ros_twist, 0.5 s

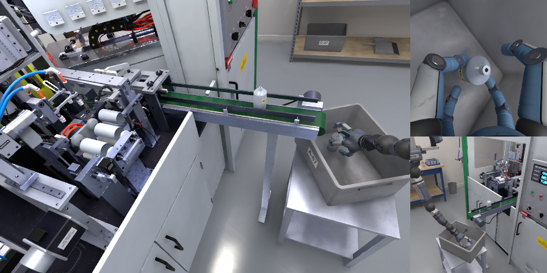R 277 -373 638, 44 -60 -67, -80 -60 0, 39, tips 0 -33 147, 57 0 146, 1 23 147, -62 0 146. Base. Camera 491 434 1504, 35 -57 -74, -92 -36 -15

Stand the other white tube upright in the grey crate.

twist: {linear: {x: 0.000, y: 0.000, z: 0.000}, angular: {x: 0.00, y: 0.00, z: 0.00}}
gripper: {position: 0.069}
thumb: {thumb_x: 0.000, thumb_y: -0.048, thumb_z: 0.006}
index: {index_x: 0.000, index_y: 0.000, index_z: 0.000}
middle: {middle_x: -0.002, middle_y: 0.061, middle_z: 0.009}
ring: {ring_x: -0.005, ring_y: 0.000, ring_z: 0.000}
cmd_vel: {linear: {x: 0.000, y: 0.000}, angular: {z: 0.000}}
